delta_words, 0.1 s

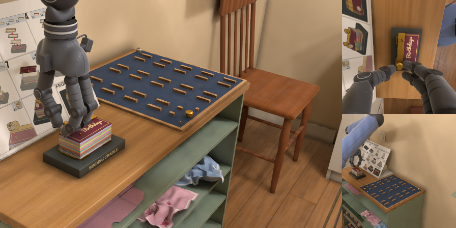R -181 454 807, 0 100 -1, 84 0 -54, 15, tips 0 -19 177, 15 19 178, -15 18 178. Camera 1346, 3 46 89, 100 -7 0

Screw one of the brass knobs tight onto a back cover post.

R right 0 cw 1 close 8t500505500i500500499m500495500
